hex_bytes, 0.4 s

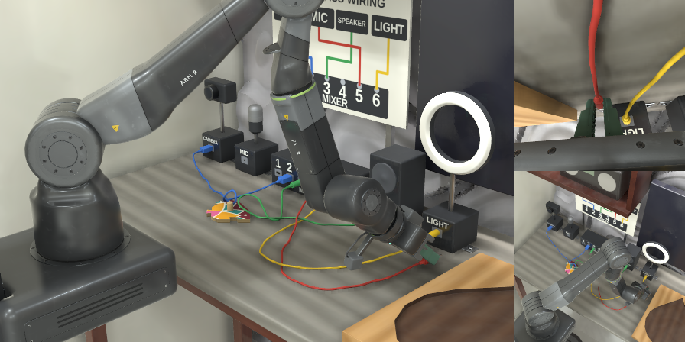R 287 656 1237, 64 68 37, -51 0 86, 10. Base. Camera 679, -1 36 93, 100 3 0

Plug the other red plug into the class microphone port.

57D8925327D973C7EFFFF800800800
